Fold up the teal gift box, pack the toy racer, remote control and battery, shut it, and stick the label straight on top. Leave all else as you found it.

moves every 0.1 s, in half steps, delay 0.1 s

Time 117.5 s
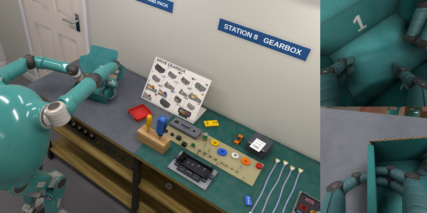C540 R433811633482578439405502530005t500488629i512510631m488511629e421751600 L400811652532590529558505419084t500551645i512450647m488450647e309761652

hold
hold
hold
R497524491496500501500t500507496i500494497m500497498 L496526496
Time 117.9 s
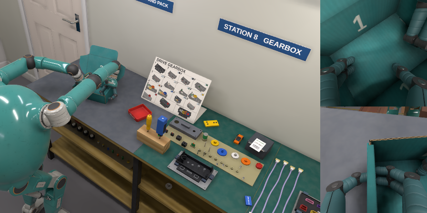C540 R433812633482578440405502530005t500488629i512510630m488511629e420752600 L400811652532590529558505419084t500551645i512450647m488450647e309761652

R500518494506500497500t500510494i500492496m500495497 L497514497499500501500
R500510494511498497500e537436481 L499504496
R500504497516498496500m500495498e539448477 L499494496500502500500
R501498499518502496500 L497492491500504500500
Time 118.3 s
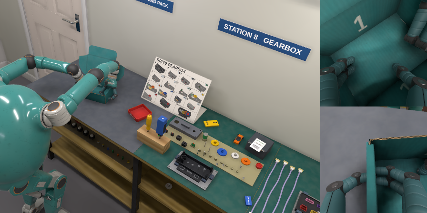C540 R433812633484583446405502530004t500489629i512510630m488511629e426739596 L400811652531591529558506419084t500552646i512450647m488451647e309760652

R499496496518504496500m500494497e535452470 L495492489500506500500m500501500
R490496487511508497500e540468467 L492494489499506501500m500496499
R482498478506512500500e539478468 L493498490499506501500m500495499
R478502471501516501500e533482471 L496500493499504501500t500499500
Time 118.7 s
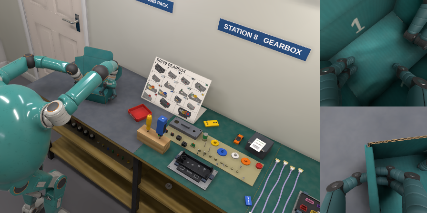C540 R432812632486589456405501532005t500489629i512510630m488512630e433729590 L399809650532591527556506417083t500553646i512450647m488454647e308759652

R478502471500518500500e532488472
R479502470500518500500e534494472
R479500473501516501500e533494471
R485502481e524500479
